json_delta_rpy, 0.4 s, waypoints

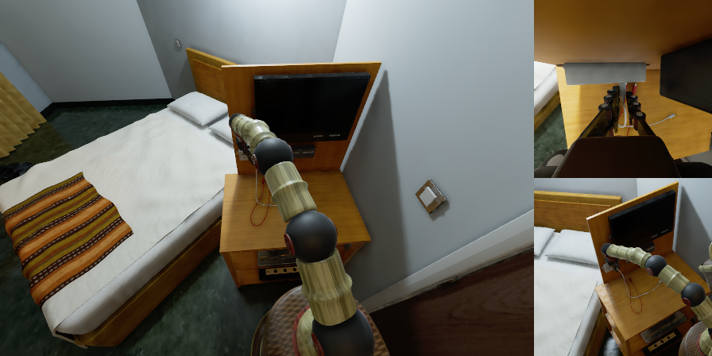R 862 -1 961, 11 -24 -96, -19 -96 22, 12. Base. Camera 54 171 1741, 63 -19 -75, -29 -96 0

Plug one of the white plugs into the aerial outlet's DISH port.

{"arm": {"position": {"x": 9.4, "y": -2.6, "z": 2.7}, "rotation": {"roll": -0.1, "pitch": -0.9, "yaw": 0.0}, "grip": 0.00}, "base": {"forward": 0.1, "left": 0.0, "turn_left": 0.0}}
